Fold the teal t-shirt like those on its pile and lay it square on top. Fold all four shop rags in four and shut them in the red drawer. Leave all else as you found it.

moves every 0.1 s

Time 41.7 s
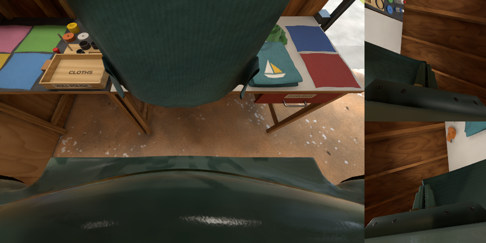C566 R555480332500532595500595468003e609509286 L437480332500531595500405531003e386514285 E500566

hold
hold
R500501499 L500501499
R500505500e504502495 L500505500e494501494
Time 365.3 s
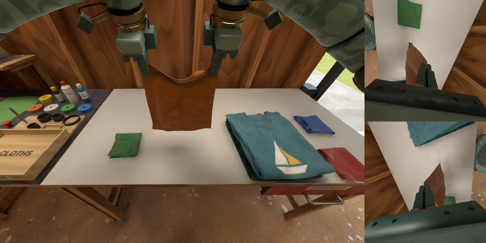C543 R522542343500594534501534406003e581521296 L472542343500594534499466594002e411512291 E500543

hold
hold
hold
hold
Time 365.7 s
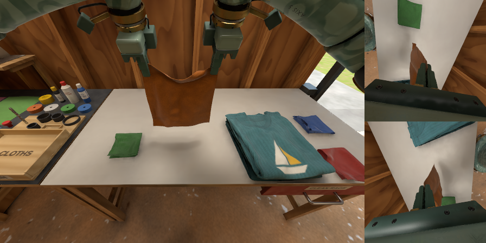C543 R522542343500594534501534406003e581521296 L472542343500594534499466594002e411512291 E500543

hold
hold
hold
hold
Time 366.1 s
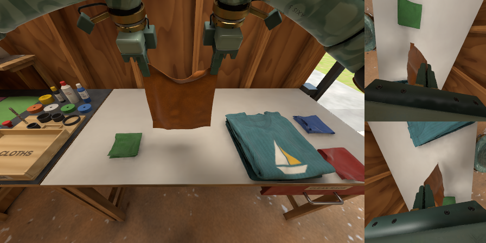C543 R522542343500594534501534406003e581521296 L472542343500594534499466594002e411512291 E500543

hold
hold
hold
hold
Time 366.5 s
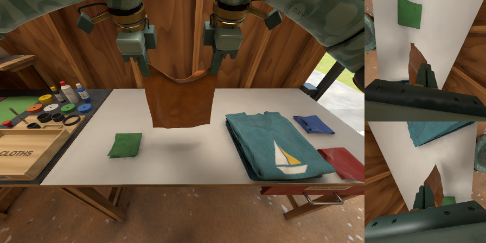C543 R522542343500594534501534406003e581521296 L472542343500594534499466594002e411512291 E500543

hold
hold
hold
hold
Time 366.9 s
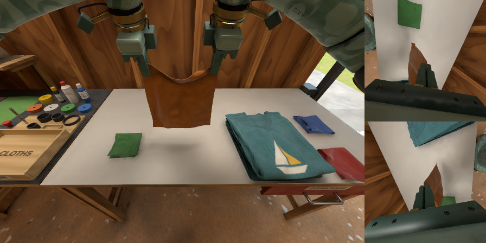C543 R522542343500594534501534406003e581521296 L472542343500594534499466594002e411512291 E500543

hold
hold
hold
hold
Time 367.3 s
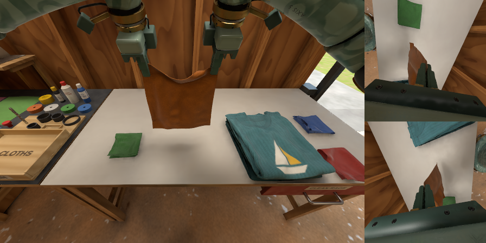C543 R522542343500594534501534406003e581521296 L472542343500594534499466594002e411512291 E500543

hold
hold
hold
hold
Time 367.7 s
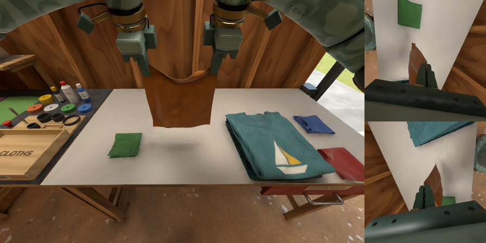C543 R522542343500594534501534406003e581521296 L472542343500594534499466594002e411512291 E500543

hold
hold
hold
hold
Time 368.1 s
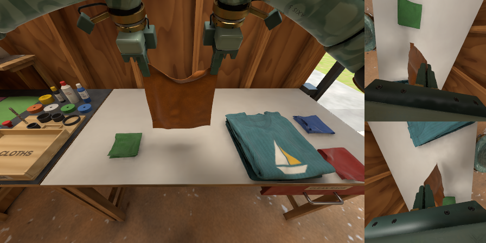C543 R522542343500594534501534406003e581521296 L472542343500594534499466594002e411512291 E500543

hold
R501508490499500500500 L499508490499500500500
R502517481497500500500 L499517481497500500500
R503521477496500500500 L498522477496500500500
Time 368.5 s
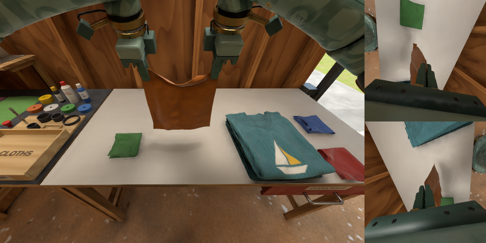C543 R523546339500595533501533405003e584522296 L472546339500594533499467594002e409513290 E500543

R503521478496500500500 L499521477495500500500
R503522478495501500500 L498522477495500500500
R503522477495501500500 L498521477495500500500
R503521477496500500500 L498521477496500500500
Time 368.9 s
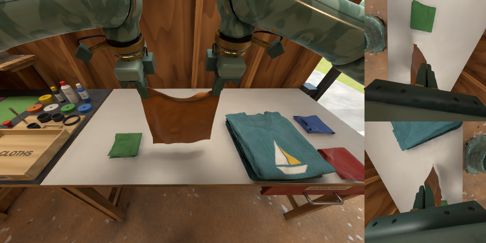C543 R524555330500596527500527404003e589525294 L471555330500596527499473596002e405516289 E500543

R503521477496500500500 L499521477496500500500
R503521478496500500500 L499521477495500500500
R503521480496500500500e509514499 L498521480495501500500
R502519492496500500500 L499519492
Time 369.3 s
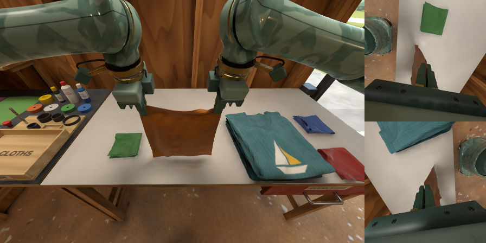C543 R525564321500597522500522403003e593529294 L470564321500598522499478598002e402519289 E500543

R500517505 L500517505498500500500
R500516513498500500500 L500516513498500500500
R500515515499500500500 L500515514498500500500
R500515514499500500500 L500515514
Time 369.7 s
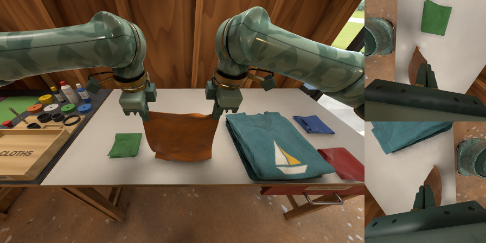C543 R525571325500598519501519402003e592535295 L470571325500598518500482598002e402524291 E500543

R500515514499500500500 L500515514499500500500
R500517516 L500517516
R500518519 L500518519
R500519521 L500519521
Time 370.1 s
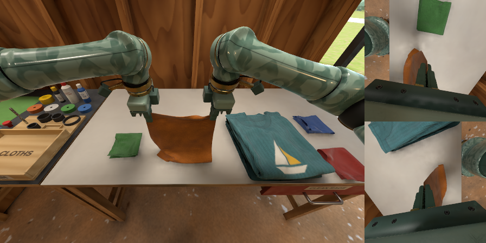C543 R525579332500598517501517402003e590542296 L470579332500599517500483599002e404530294 E500543

R500519521 L500519521
R500519521 L500519521
R500519521 L500518521
R500519521 L500518521
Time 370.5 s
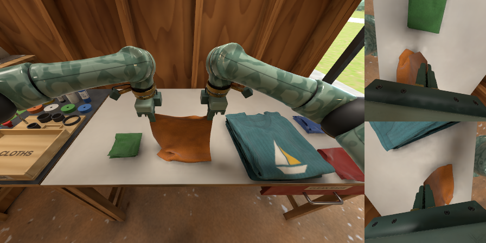C543 R525587341500599517501517401003e587549298 L470587341500599517500483599002e408536296 E500543

R500519521e489519502 L501519521
R500518521e488519502 L501519521
R500518521 L500518521
R500517519 L500517519
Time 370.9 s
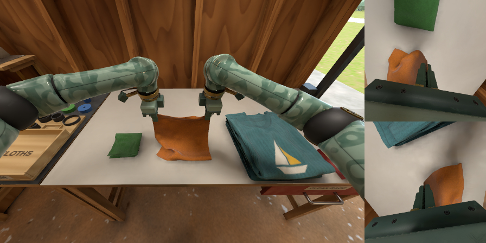C543 R525595350500599517501517401003e582556298 L470595350500599517500483599002e412543298 E500543

R500516518 L500516517
R500516517 L500516517
R499516517 L500516517
R499516517 L500516517
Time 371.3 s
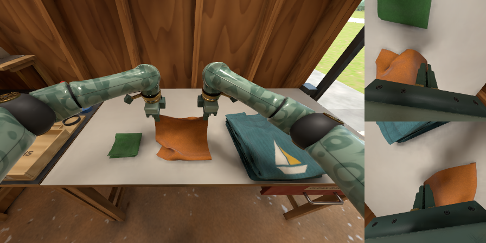C543 R525602358500599517501517401003e577560299 L470602357500599517500483599002e417548299 E500543

R500516517 L501516516
R500515517 L500516517
R500515516 L500516517
R500516517 L500516517
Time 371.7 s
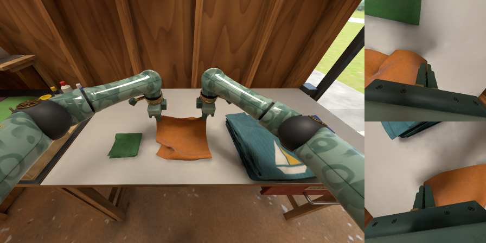C543 R525609365500599517501517401003e570563300 L470609365500599517500483599002e423552301 E500543

R500515516 L500515515
R499509510 L500509510
hold
hold
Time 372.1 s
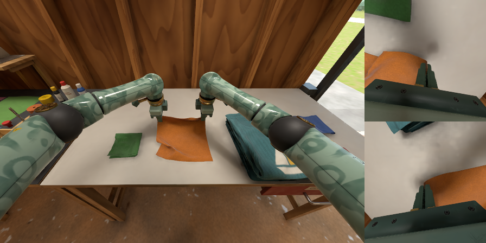C543 R525613369500598518501518402003e566563300 L470613369500598517500483598002e428555301 E500543

hold
hold
hold
hold
R500493502501500500500 L500492501501500500500
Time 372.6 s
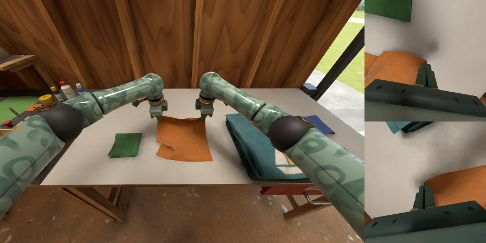C543 R525613369500598518501518402003e566563300 L470613369500598518500482598002e428555301 E500543

R500487504502500500500 L500484504502500500500
R500483505503500500500 L500480505503500500500
R501484505503500500500 L500481505504500500500
R501485505503500500500 L499481505504500500500
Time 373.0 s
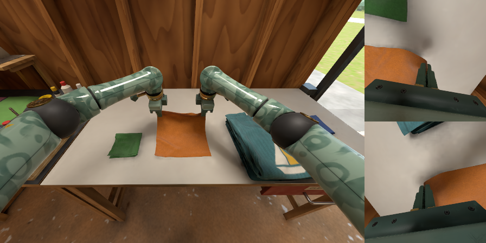C543 R525608371500598521501521402003e566561301 L470607371500598521500479598002e427552301 E500543

R501484504503500500500 L499481505503500500500
R500482502503501500500 L500480503502500500500
R500481501502500500500 L500479501502500500500
R500480500502500500500 L500478499502500500500
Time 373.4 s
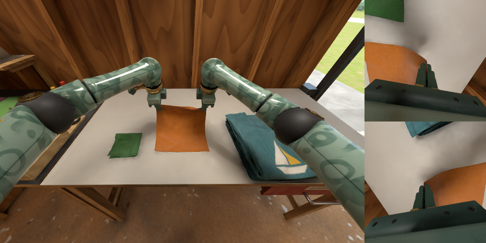C543 R525600373500597525501525403003e567558301 L470597373500597526500474597002e426548301 E500543

R500479499 L499477499
R500479499502500500500 L500478499501500500500
R500480499 L500479500502500500500
R500487499 L500487500
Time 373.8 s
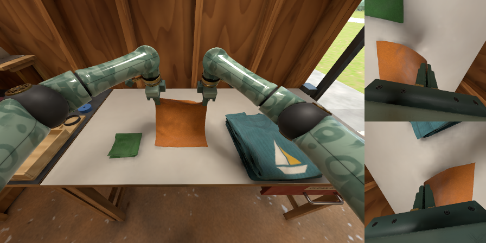C543 R525592373500596528501528404003e568554302 L470589373500596528499472596002e425544301 E500543

hold
L500499499
hold
hold
hold
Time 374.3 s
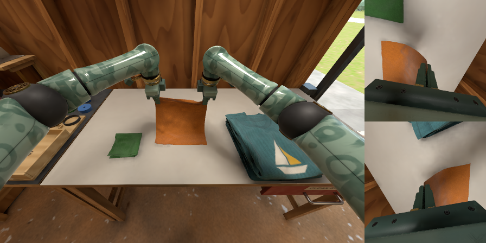C543 R525591373500596527501527404003e568554302 L470588373500596528499472596002e424543301 E500543

hold
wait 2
R499505502501500500500 L500507502501500500500
R499510504502500500500 L499514505502500500500
R499514505503500500500 L499518507502500500500
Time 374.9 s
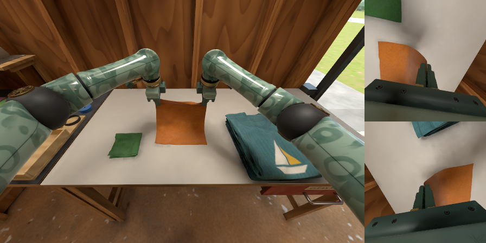C543 R525593374500596528501528404003e568555302 L470591374500596529499471596002e425545302 E500543

R499513505503500500500 L499518507502500500500
R499512505503500500500 L500517507503500500500
R499513504503500500500 L500517505503500500500
R499514499504500500500 L500516501504500500500
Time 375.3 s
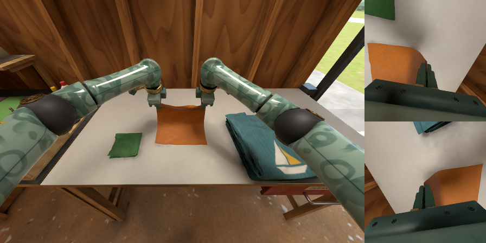C543 R525600376500594533501533406003e567558301 L469600377500595532499468595002e426549301 E500543

R500513494505500500500 L500514496505500500500
R500512491505500500500 L500513493505501500500
R500512489505500500500 L500512491505501500500
R500510485505501500500 L500509487505500500500
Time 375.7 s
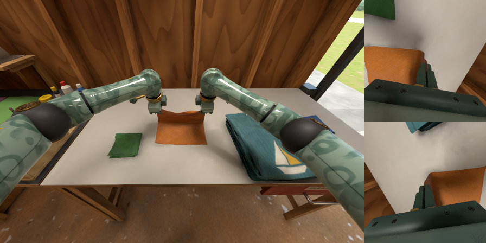C543 R524606372500592540501540408003e573564299 L469606374500592539500461592002e421553300 E500543

R501506481505500500500 L500505482506500500500e479501494
R501503477505500500500 L500503479506500499500
R500503477506500500500 L500503479506500499500
R500505480505500500500 L500505481505500500500
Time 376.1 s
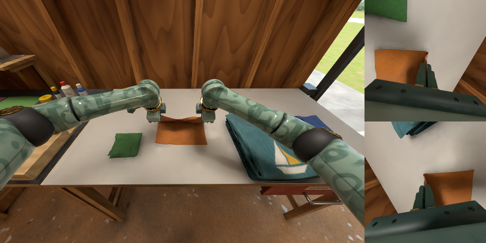C543 R525607363500588547501547412003e581568296 L469607366500588547499453588002e412554297 E500543

R500508483505500500500 L500507483505500500500
R500508484505500500500 L501508484504500500500
R500508483505500500500 L500507484504500500500
R501507483504500500500 L500507484505500500500
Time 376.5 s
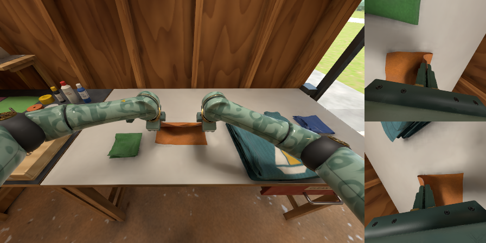C543 R525610357500585553501553415003e586572292 L469610360500585552500448585002e408556295 E500543

R500508483504500500500 L500508484505500500500
R500511484505500500500 L501512484505500500500
R500516483506500500500 L500515484506500500500
R500519483506500500500 L500518484506500500500
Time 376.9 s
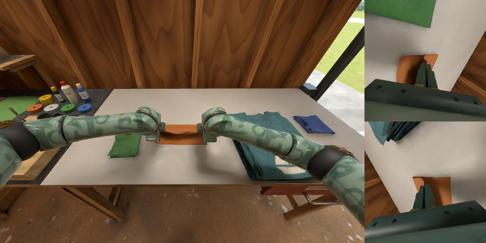C543 R525616349500580559501559420003e590577288 L469616353500580560500440580002e404561293 E500543

R500517485506500500500 L500516486506500500500
R500510490 L500510491
R500504496 L500504496
hold
